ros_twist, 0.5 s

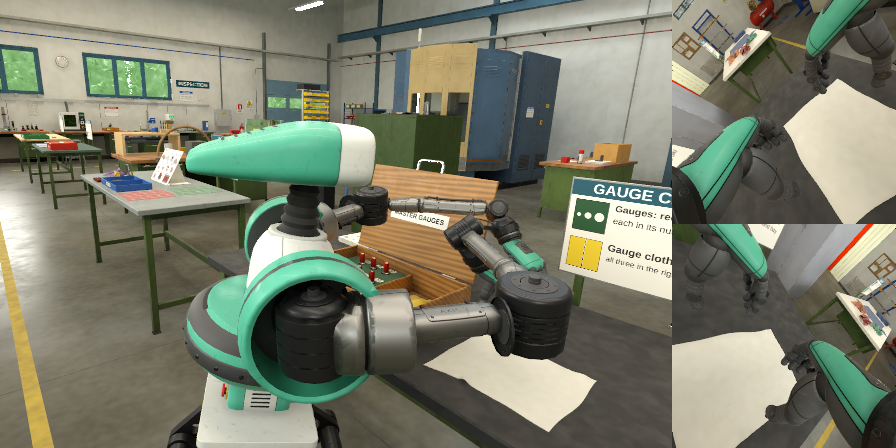R 511 60 149, 0 1 -100, 92 -39 0, 65, tips 15 7 125, 21 87 126, 4 87 125, -13 88 122, -28 90 109. L 626 169 151, 0 -1 -100, -39 92 -1, 65, tips 15 -7 125, 21 -87 125, 4 -87 125, -13 -88 122, -28 -90 109. Base. Camera -20 -702 573, 19 95 -25, 98 -19 3

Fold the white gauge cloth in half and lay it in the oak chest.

right_twist: {linear: {x: 0.000, y: 0.000, z: 0.000}, angular: {x: 0.00, y: 0.00, z: 0.00}}
right_gripper: {position: 0.066}
right_thumb: {thumb_x: 0.000, thumb_y: 0.000, thumb_z: 0.000}
right_index: {index_x: 0.000, index_y: 0.000, index_z: 0.000}
right_middle: {middle_x: 0.000, middle_y: 0.000, middle_z: 0.000}
right_ring: {ring_x: 0.000, ring_y: 0.000, ring_z: 0.000}
right_little: {little_x: 0.000, little_y: 0.000, little_z: 0.000}
left_twist: {linear: {x: -0.001, y: 0.000, z: -0.001}, angular: {x: 0.00, y: 0.00, z: 0.00}}
left_gripper: {position: 0.066}
left_thumb: {thumb_x: 0.000, thumb_y: 0.000, thumb_z: 0.000}
left_index: {index_x: 0.000, index_y: 0.000, index_z: 0.000}
left_middle: {middle_x: 0.000, middle_y: 0.000, middle_z: 0.000}
left_ring: {ring_x: 0.000, ring_y: 0.000, ring_z: 0.000}
left_little: {little_x: 0.000, little_y: 0.000, little_z: 0.000}
cmd_vel: {linear: {x: -0.045, y: 0.159}, angular: {z: -0.407}}
